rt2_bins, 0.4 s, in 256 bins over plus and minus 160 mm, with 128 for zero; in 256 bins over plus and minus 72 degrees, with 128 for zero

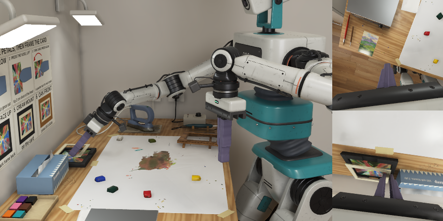R 712 -278 53, 61 -20 -77, 34 94 2, 13. L 360 330 208, 0 0 -100, 12 -99 0, 0. Base. Camera 803 1374 617, -26 -94 -24, -96 27 -1

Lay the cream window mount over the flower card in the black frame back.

0 128 128 115 129 127 128 235 128 128 128 128 128 128 255 128 128 128
